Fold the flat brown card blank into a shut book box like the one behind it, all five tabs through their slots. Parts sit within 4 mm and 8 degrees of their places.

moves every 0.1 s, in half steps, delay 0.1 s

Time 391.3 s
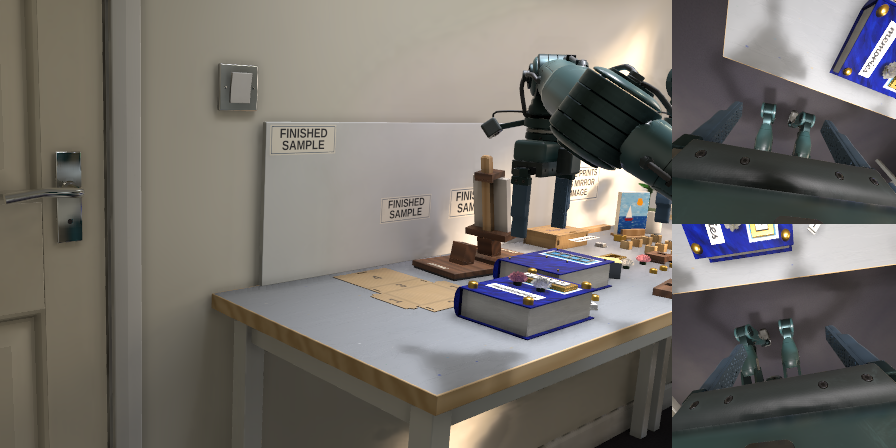C510 R640545545499600500568501573110e712502565 L576548510500600499568500574110e568503436

hold
B503500499
B513501497
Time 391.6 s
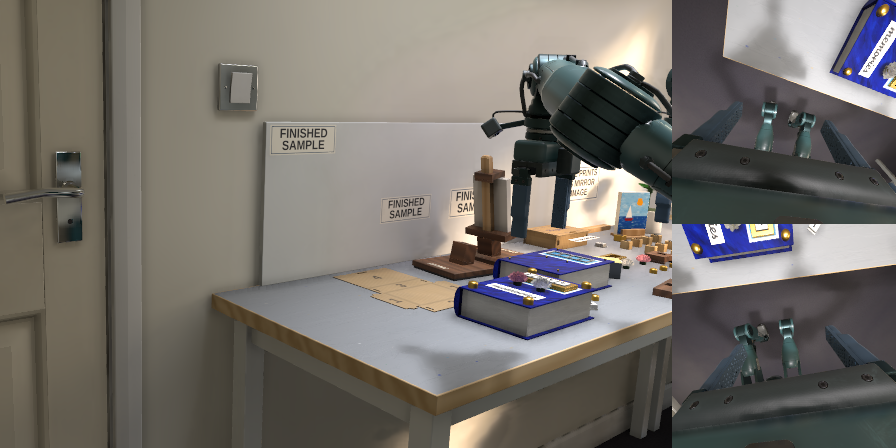C510 R640545545499600500568501573110e712502565 L576548510500600499568500574110e568503436

B525502494
B537502491
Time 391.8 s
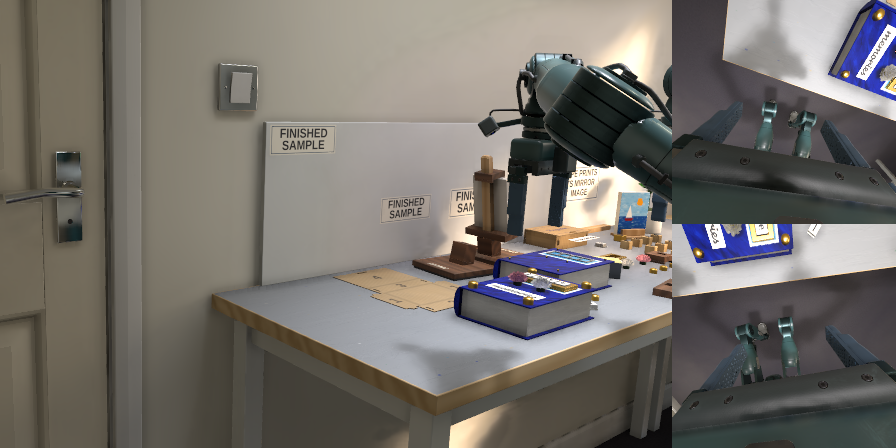C510 R639544547499600500568501573110e711502567 L574547512500600500568500573110e566503437

B547502489
B555503487
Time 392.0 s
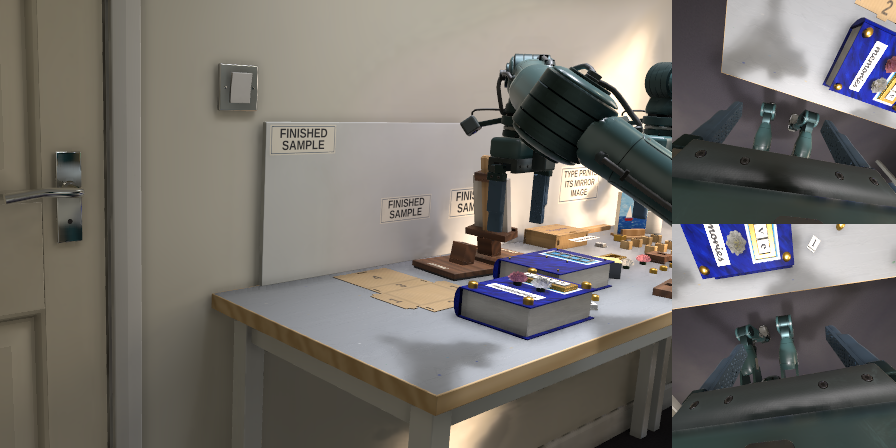C510 R633544554499600500569501572110e706502571 L568548520500600500569500572110e560503444

B560503486
B563503485
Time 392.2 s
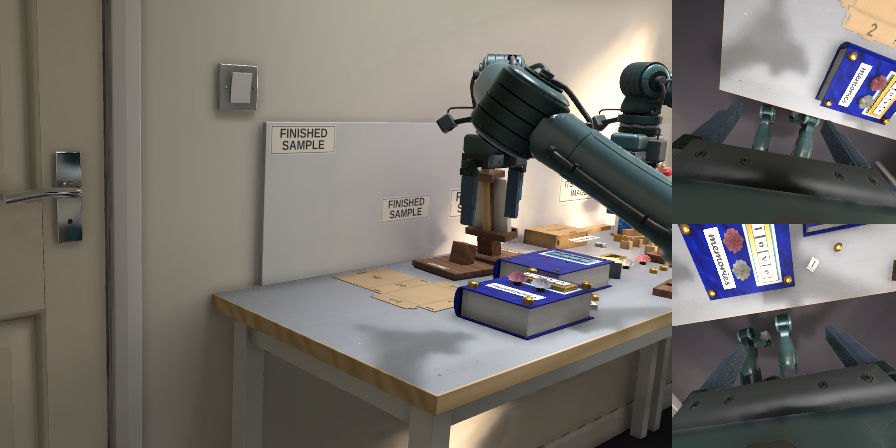C510 R625545563499600500571501571110e700502578 L559548530500600499571500571110e551503454

B563503485
B560503486
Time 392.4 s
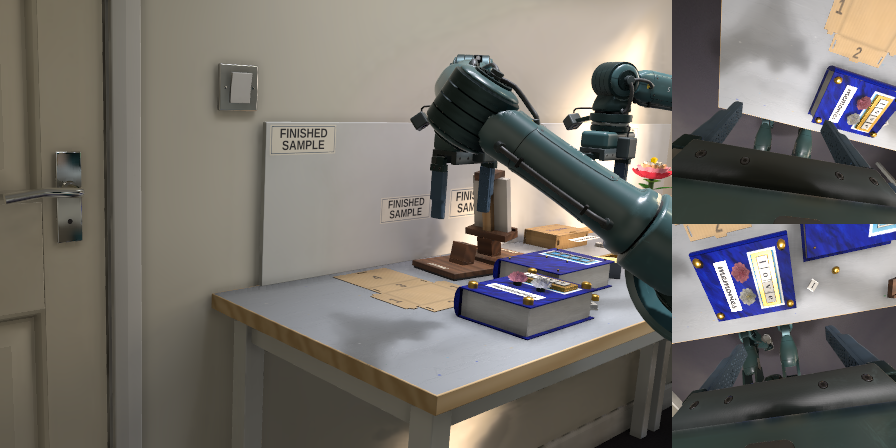C510 R617545573499600500573501569110e692502586 L550548542500600499572500569110e540503465

B555503487
B547503489
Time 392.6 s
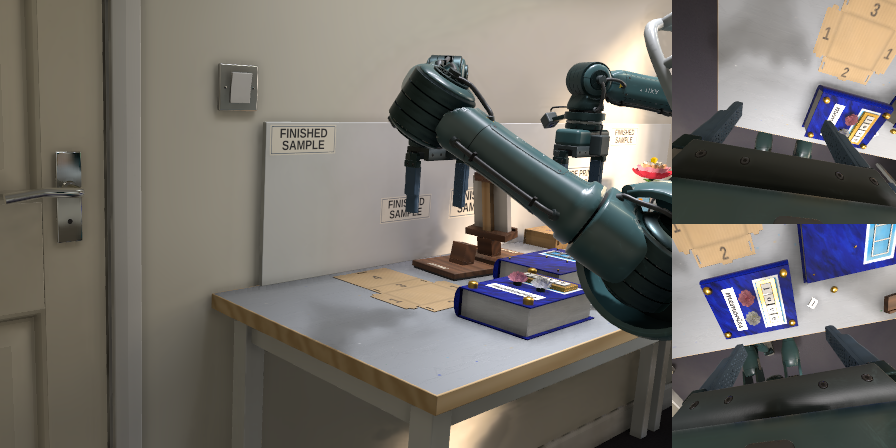C510 R609545583499600500574501567110e684502595 L542548553500600499574500568110e530503477

B538502491
B527501493
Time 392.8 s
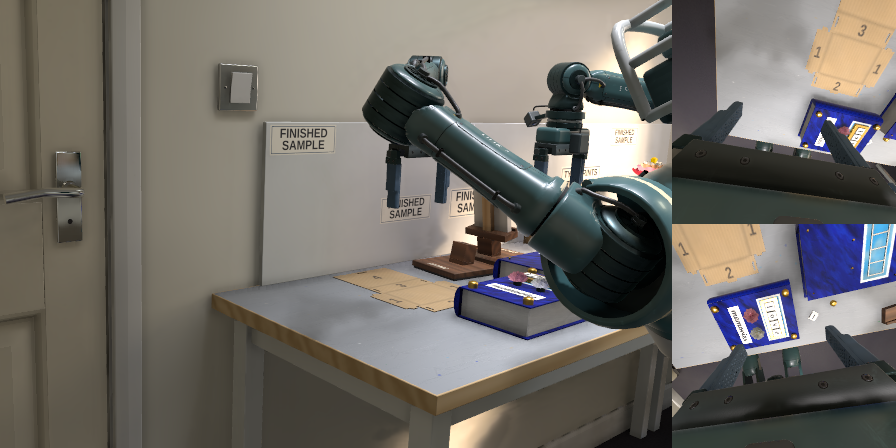C510 R604545591499600500575501566110e678502602 L536548562500600499575500566110e522503487

B514501496
hold
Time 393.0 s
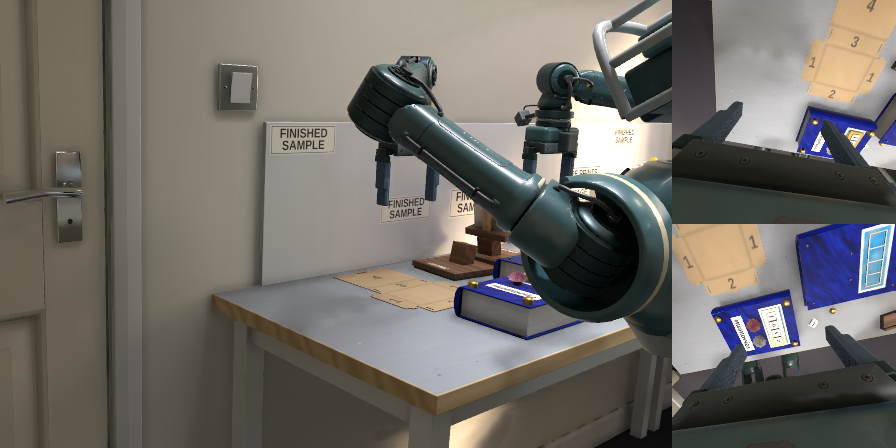C510 R601545595499600500576501565110e675502606 L533548567500600499575500566110e517503493

hold
hold
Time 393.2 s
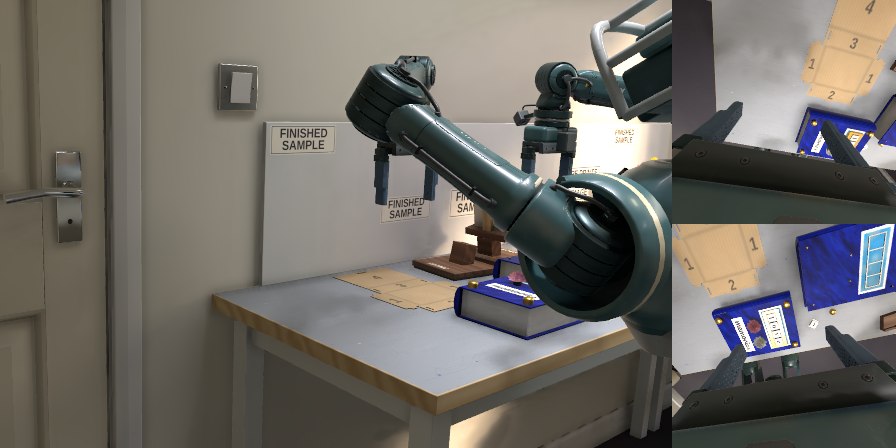C510 R601545594499600500576501565110e674502607 L533548566500600499576500566110e516503494

hold
hold
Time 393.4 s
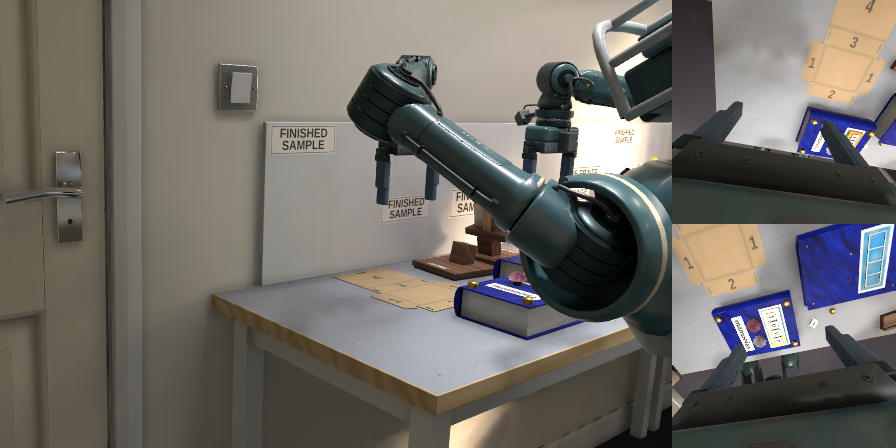C510 R601545594499600500576501565110e675502606 L533548566500600499576500566110e517503494

hold
R478510510495500505469 L479508494500500502469
R453520521492500509460 L456520485498500502460
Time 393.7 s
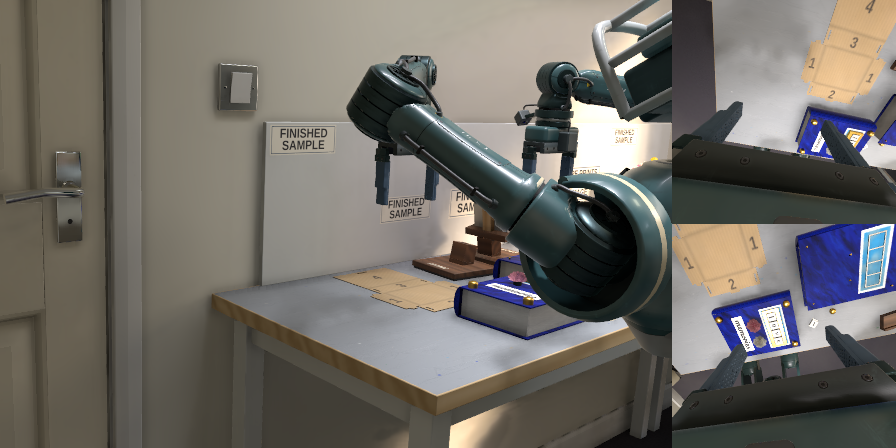C510 R601545594499600500576501565110e675502606 L533548566500600499576500566110e517503494

R431532529490500510460 L437534479498500502460
R422540534489500512460 L427542476497500504460
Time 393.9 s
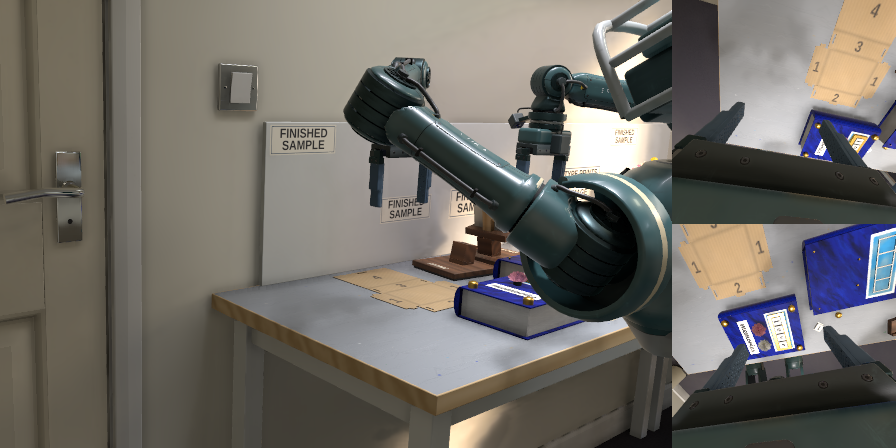C510 R596547597496600497576505565101e672504608 L528550565499600499576501566100e515505492

R419548537491500513460e448522514 L425548475497500504460
R420554535491500513460e447524512 L427552477498500502460
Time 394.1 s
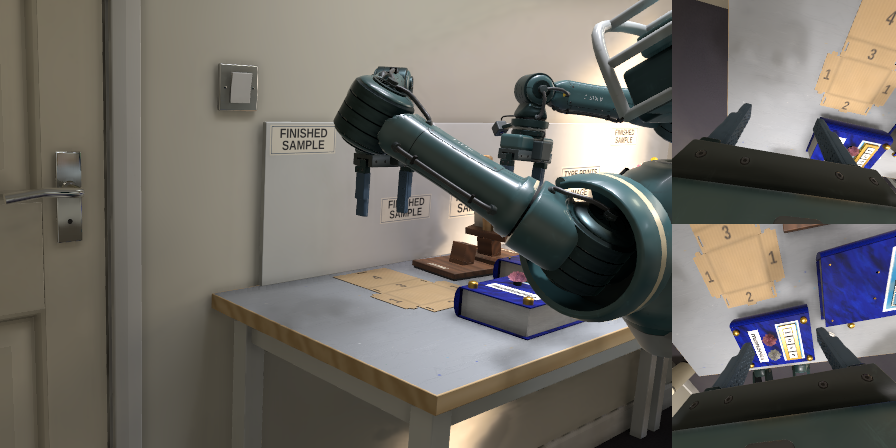C510 R587551600492599493575511565083e666507610 L520554562498600498575503566082e512508489

R424560532491500513460e449532512 L431558478497500504460
R430568533491500513460e453540513 L435564479499500504460e482526478
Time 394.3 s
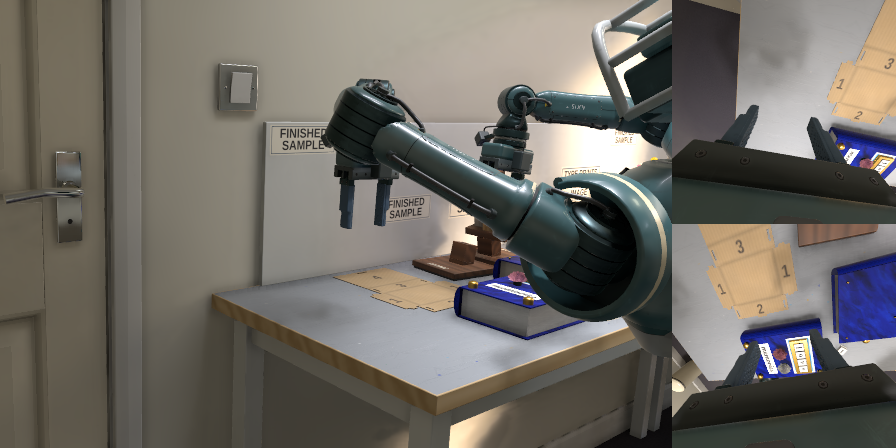C510 R579557604487599489575517565065e660509611 L512560560498600497576504565064e509511486

R435574530489500512460 L443568481499500504460e483526480
R442578525489500512460 L449574482497500504460e484532487
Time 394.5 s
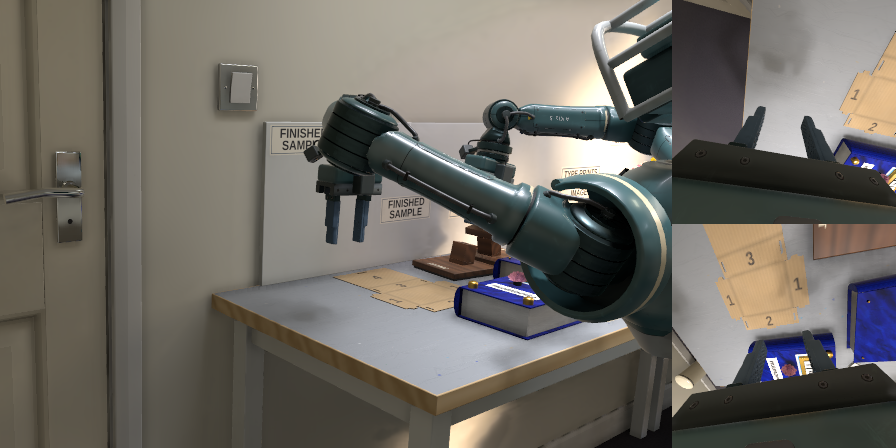C510 R571564608483598486574522564047e655513612 L505567557496600496576505565046e507514484

R451586521491500513463 L456580485497500504463e487534493
R460588517492500511500 L465580489e489534496
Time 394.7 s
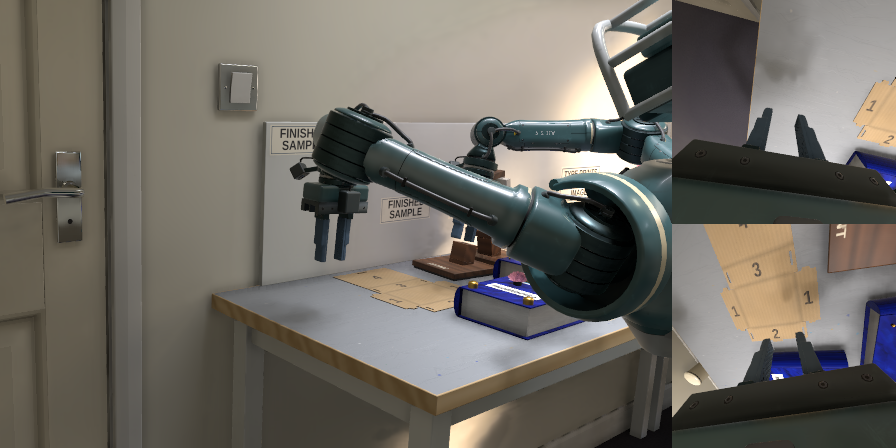C510 R564573610479596481573528563029e650519614 L499575555495600495576507565028e505518482

R475570511494500509500 L479564494500500502500e492526500
R489548506497500506500 L488544498
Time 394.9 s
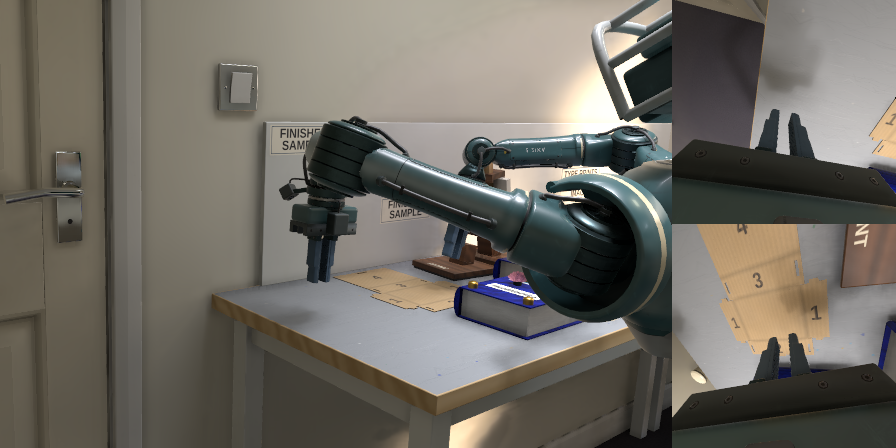C510 R560582612476594478571533562011e647525615 L495584554494600495575508565010e504522482

R495528503 L496524499
R498514502 L498512500
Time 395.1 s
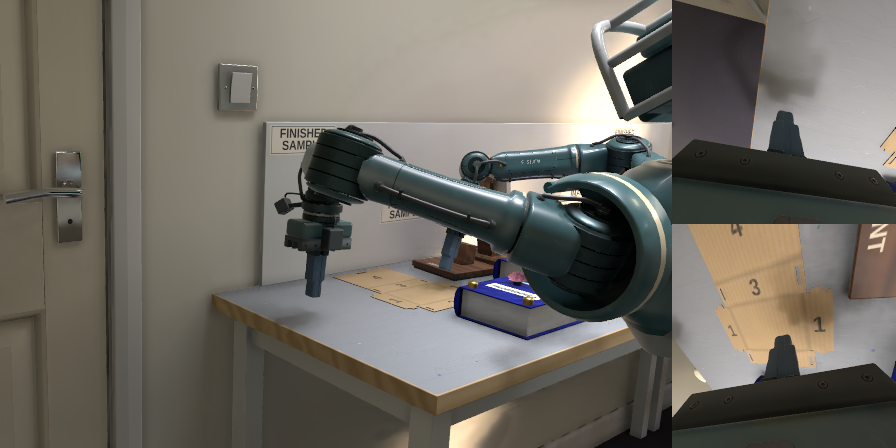C510 R558588613474594477571535561000e647528616 L494589553494600495576508565000e504524482

hold
hold
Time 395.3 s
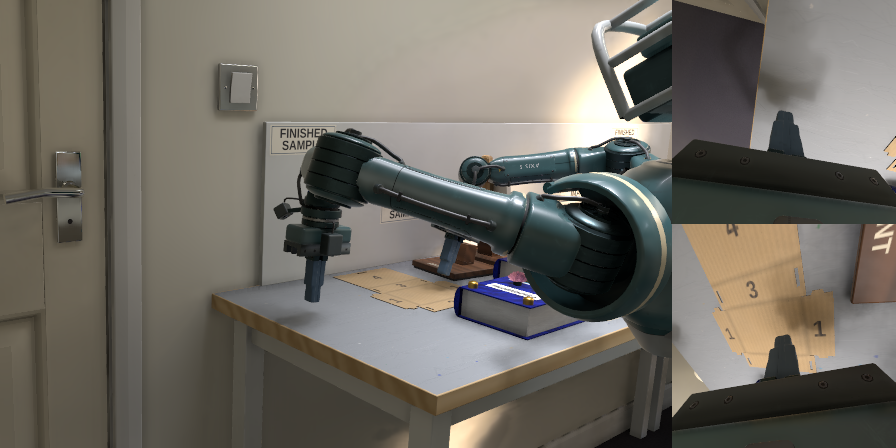C510 R558590613473594477570535561000e646529616 L494591553494600495575508565000e503525482

R500500500 L500500500
hold
R500502500
R498512498
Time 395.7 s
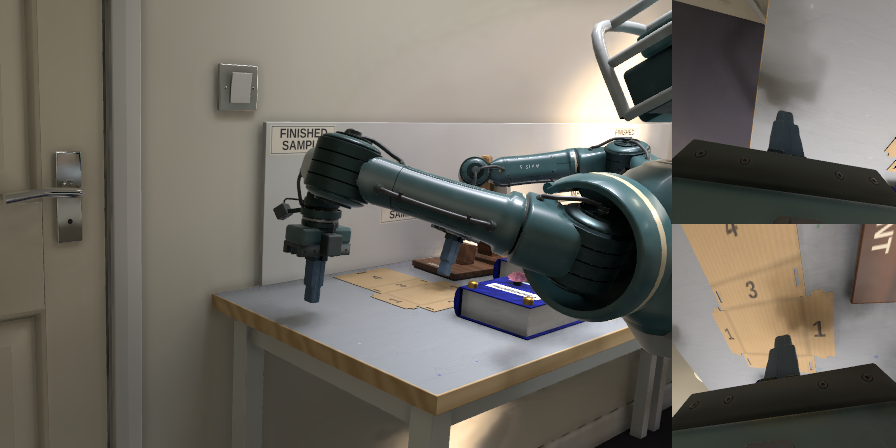C510 R558590613473594477571535561000e646529616 L494591553494600495575508565000e503525482

R498524498500500502500 L502502500
R498528498
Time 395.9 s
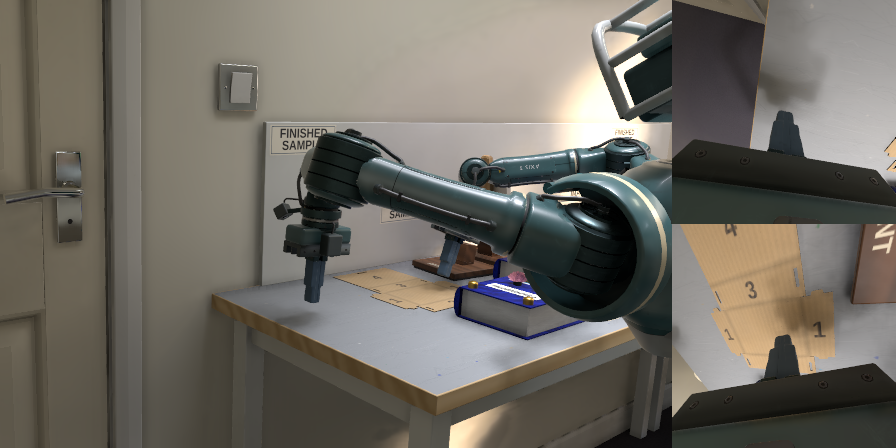C510 R558591613473594477571535561000e646530616 L494591553494600495575508565000e503525482

R500526500 L502504500
R502528498
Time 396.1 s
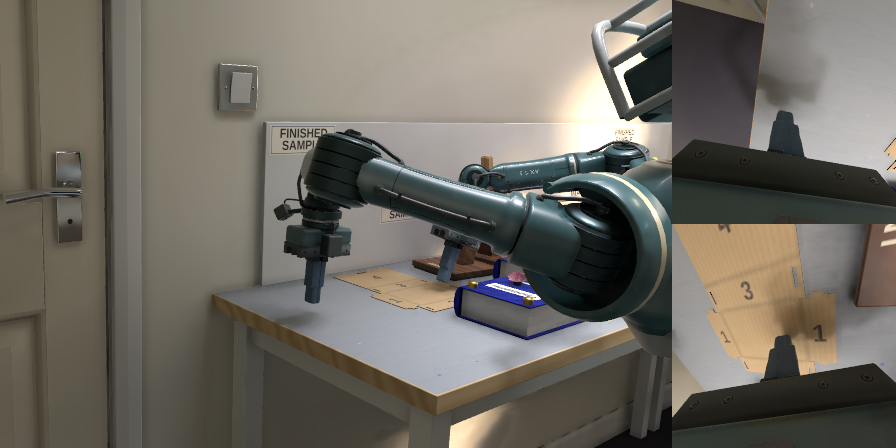C510 R557594613473593476570536561000e646531616 L494591553494600495575508565000e503525482

R501528496 L502504500
R485516481
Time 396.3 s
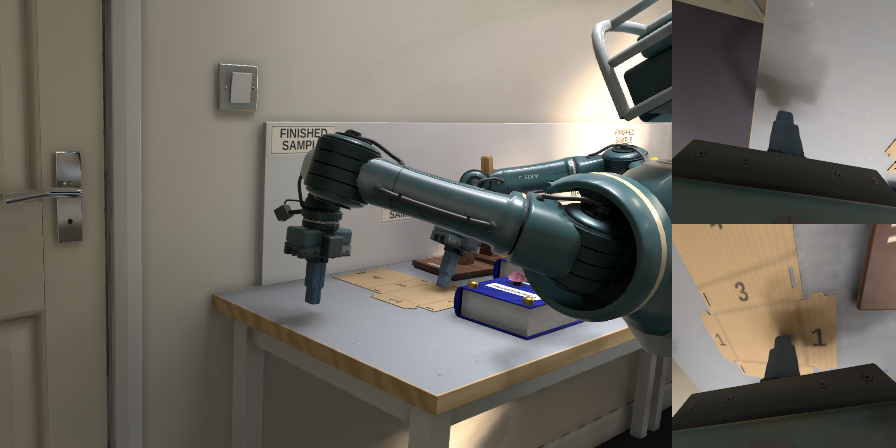C510 R558597613473593477570536561000e646533616 L494592553494600495575508565000e503525482

R469516461 L502504500
R459518451498500498500 L502506500498498500500
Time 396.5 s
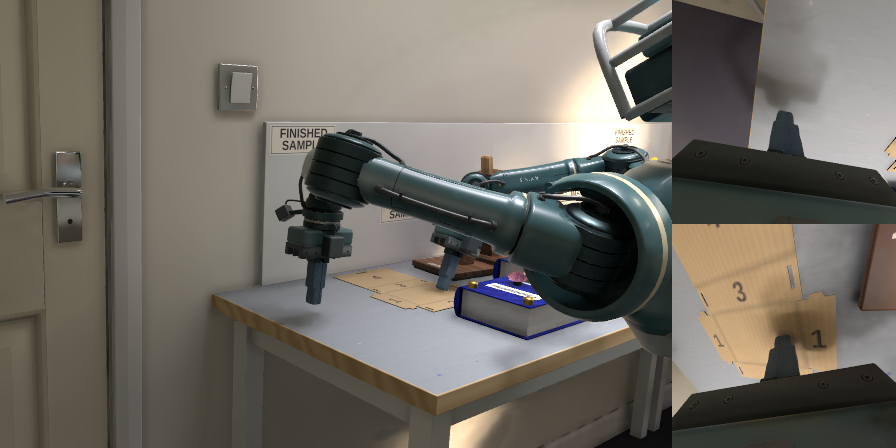C510 R557597612472593477570536561000e645533616 L495592553494600495575508565000e503525482

R459518451
R456518453e452502484 L500504502
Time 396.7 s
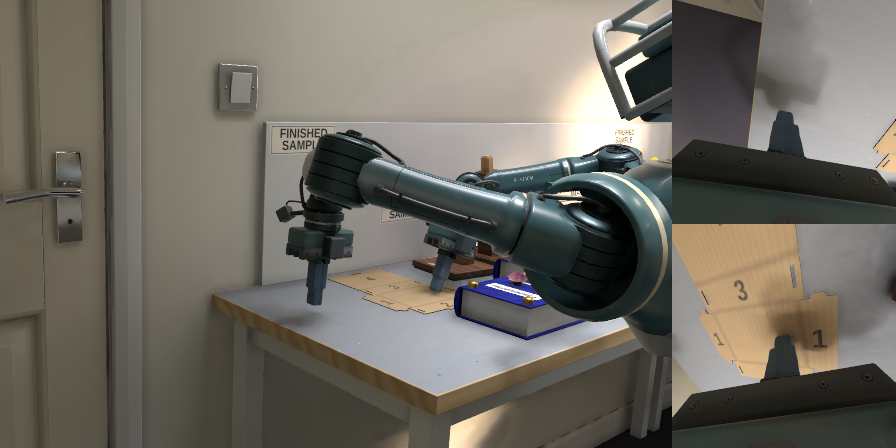C510 R553597607472593477570536561000e641533615 L495592553494600494575509565000e503525482

R458518453e456500483 L500504502
R459518451 L500504502
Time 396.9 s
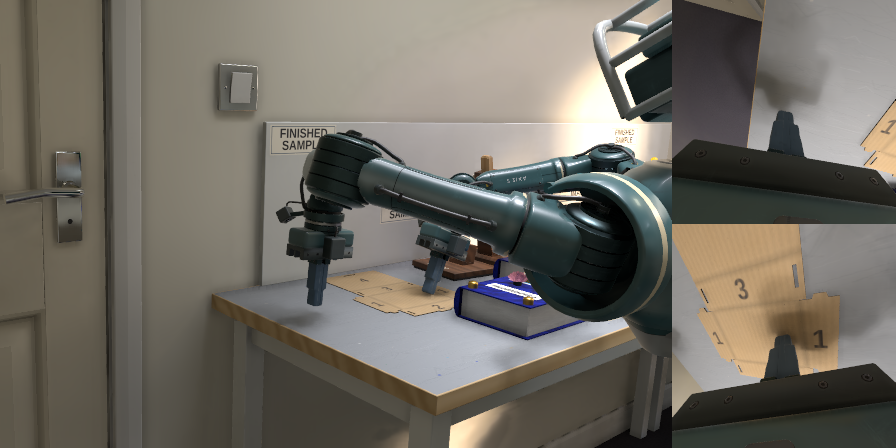C510 R548597603472593477571536561000e637532613 L495592553494600494575509566000e503525482

R456518453 L502504500
R456518453 L502504500
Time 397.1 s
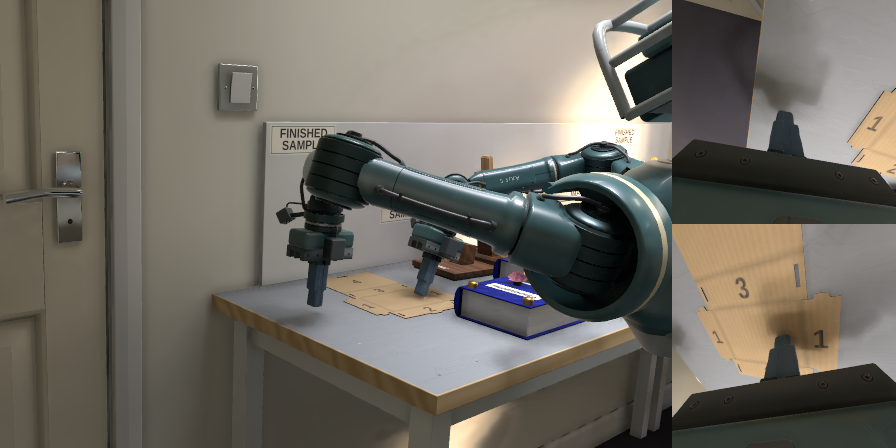C510 R544597598473593477571536561000e632532611 L495593553494600494575509566000e503525483

R458518453 L500504502
R458516453 L500504502
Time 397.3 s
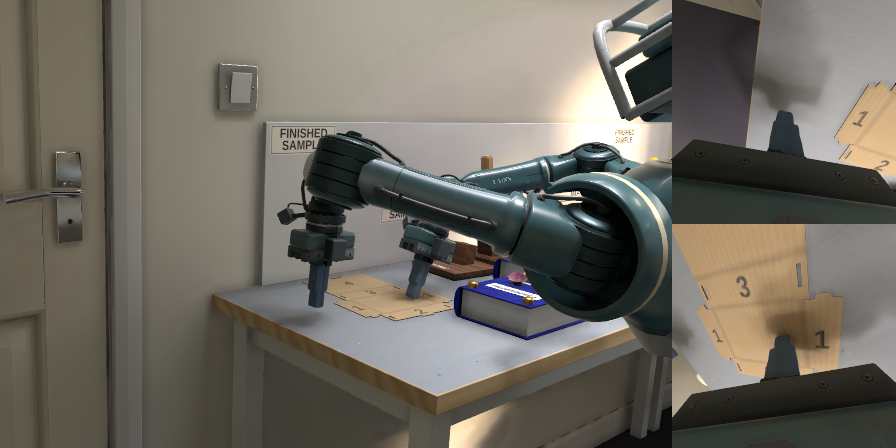C510 R539597594473593477571536561000e628532609 L496593553494600494575509566000e503525482

R458516453 L500504502
R457516451 L500504500
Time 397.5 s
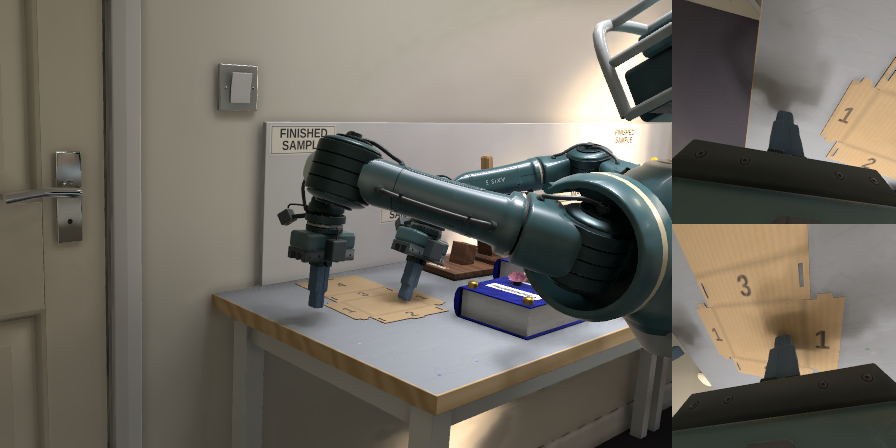C510 R535597590473593477571536561000e624532607 L496593554494600494575509566000e503526483

R458516453 L500504500
R469516463
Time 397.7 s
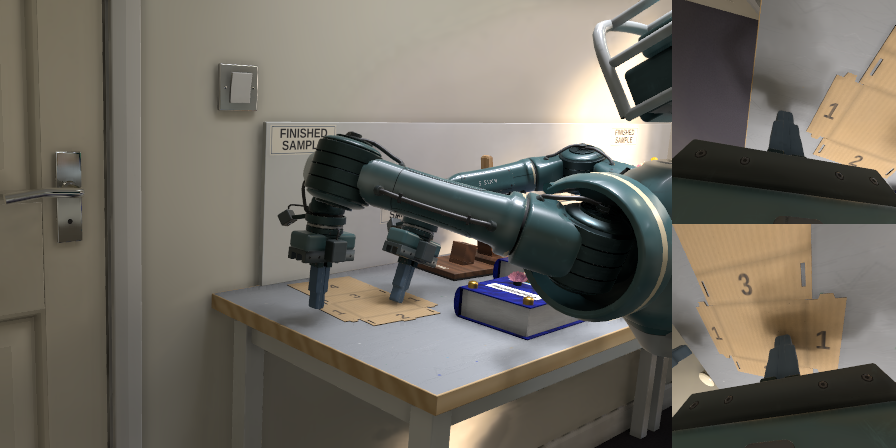C510 R531597585473593477571536561000e619533604 L496594554494600494575509566000e503526483

R480516478
R493514493
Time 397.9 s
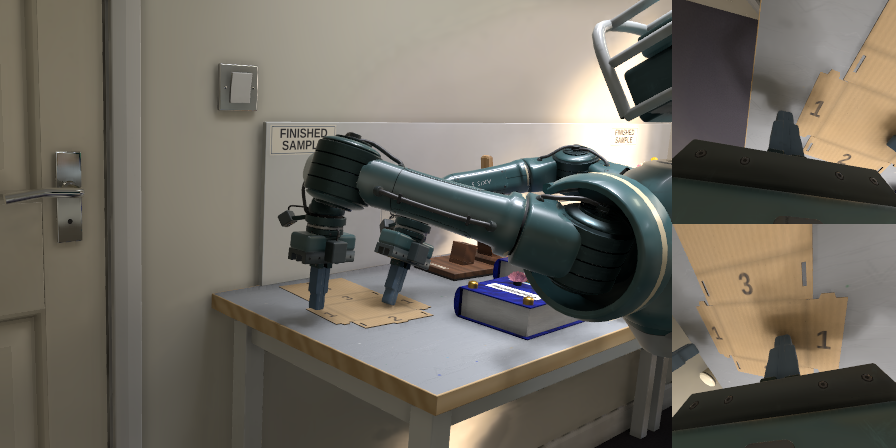C510 R527597581473593477571536561000e616533602 L496594553494600494575509566000e503526483

R503512505
R507512507
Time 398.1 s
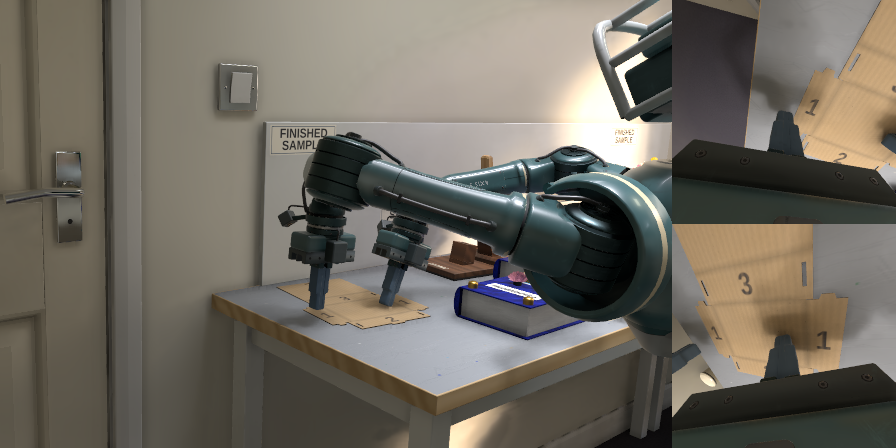C510 R526597581473593477571536561000e615534601 L496594553494600494575509566000e503526483

hold
hold
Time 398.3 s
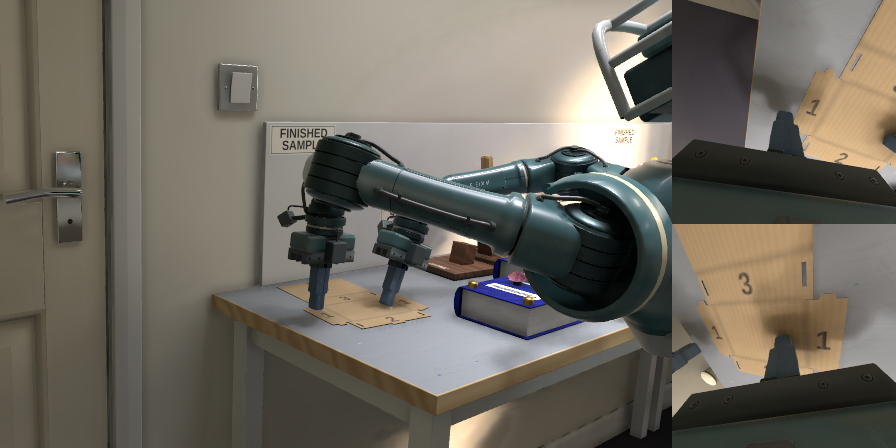C510 R527597581472593476570537561000e616534602 L496594553494600494575509566000e503526482

R503512505
L497504504500502502500
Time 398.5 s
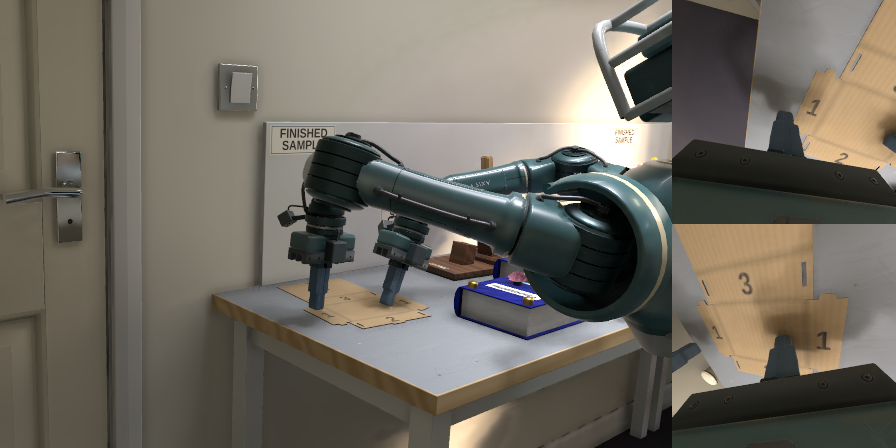C510 R527597581472593476570537561000e616534602 L496594553494600494575509566000e503526482

R504514501 L486516518500512502500
R504518499 L478528530500522500500
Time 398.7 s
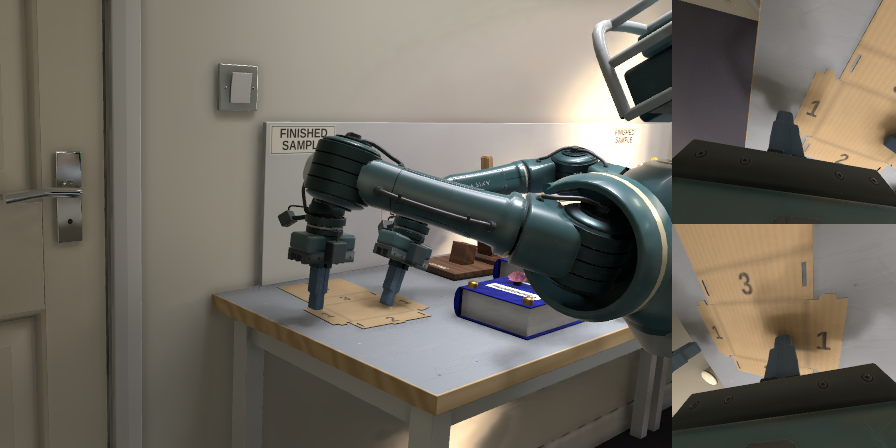C510 R527597581472593476570537561000e616534602 L495594554493600494576509564000e503526483

L483532523500516500500
L495528507500506500500
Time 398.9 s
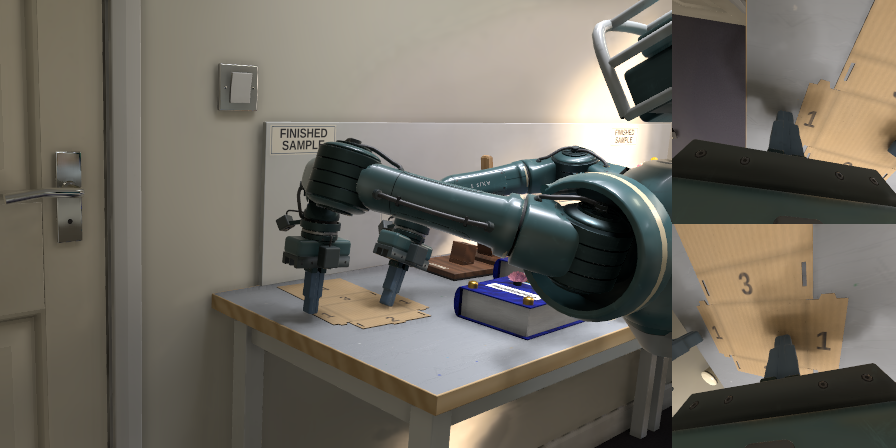C510 R527597581472593476570537561000e616534602 L493598558493600495581509558000e504528486

L500516500
L500506500
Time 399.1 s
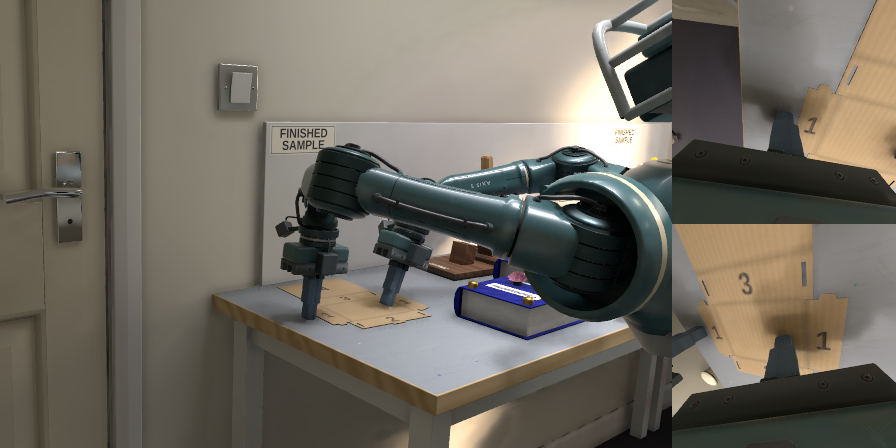C510 R527597581471593476570537561000e616534602 L493600558492600495582509557000e504530487

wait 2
R505524497e496502497 L511506508
R505530495 L520504514
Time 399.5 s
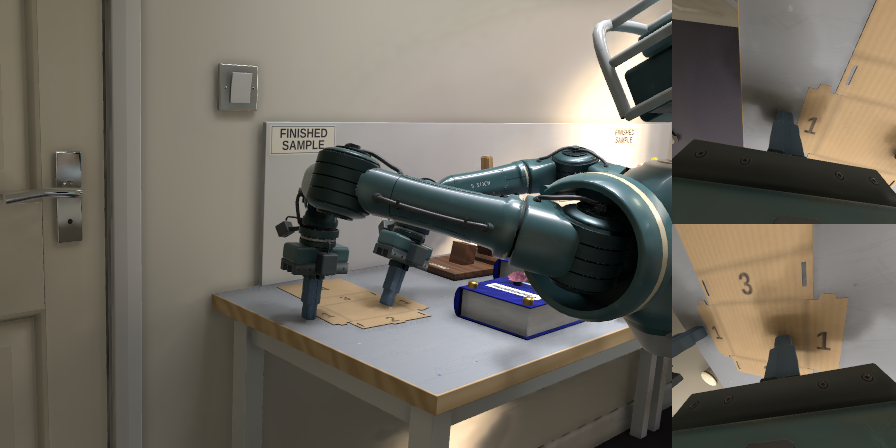C510 R527597581471593476570537561000e616534602 L493600558492600495582509557000e504530487

R505530493 L521504516
R504530493 L512502511500500500500
